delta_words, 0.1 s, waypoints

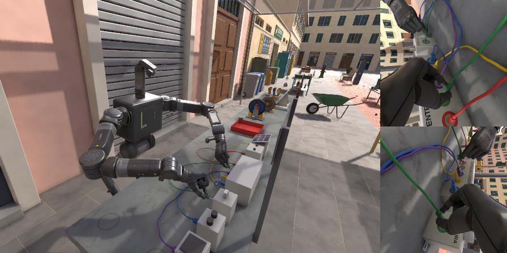R 96 594 647, 57 75 -34, 52 0 85, 1, tips 15 36 124, 16 60 125, 7 45 63, -10 43 56, -22 42 51. L 244 593 891, 57 75 -35, 52 0 85, 2, tips 15 -34 124, 16 -58 125, 7 -45 63, -10 -43 56, -22 -42 51. Base. Camera 653, 2 38 93, 100 -5 0

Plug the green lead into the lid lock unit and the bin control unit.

R right 2 down 2 near 1 tipaway 0 close 1t500509497i501492497m500499501r500500500l500500500 L right 2 down 1 near 1 tipaway 0 close 1t500491498i501508497r500500500l500500500 B500500500
